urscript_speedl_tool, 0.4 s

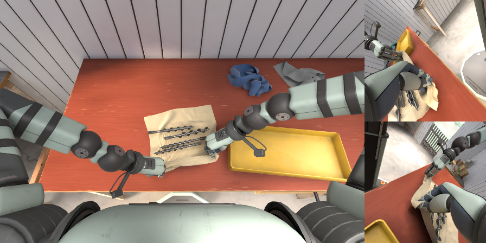R 108 591 186, -1 99 -15, -99 -2 -12, 0, tips 11 36 105, 18 44 106, 4 43 106, -11 38 102. L -87 630 125, 0 100 0, -100 0 -7, 0, tips 13 -41 104, 20 -46 107, 3 -40 106, -11 -38 102. Base. Head 0 62. Camera 1516, 0 88 47, 100 0 0

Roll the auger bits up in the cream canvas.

speedl(in_tool([0.059, -0.022, 0.022, -0.01, 0.14, 0.10]), a=5) # right
rq_move(255) # right
set_thumb([0.000, 0.000, 0.000]) # right
set_index([0.000, 0.000, 0.000]) # right
set_middle([0.000, 0.000, 0.000]) # right
set_ring([0.000, 0.000, 0.000]) # right
speedl(in_tool([0.000, 0.000, 0.000, 0.00, 0.00, 0.00]), a=5) # left
rq_move(255) # left
set_thumb([0.000, 0.000, 0.000]) # left
set_index([0.000, 0.000, 0.000]) # left
set_middle([0.000, 0.000, 0.000]) # left
set_ring([0.000, 0.000, 0.000]) # left
set_base([0.000, 0.000, 0.000])
set_head([0.00, 0.00])
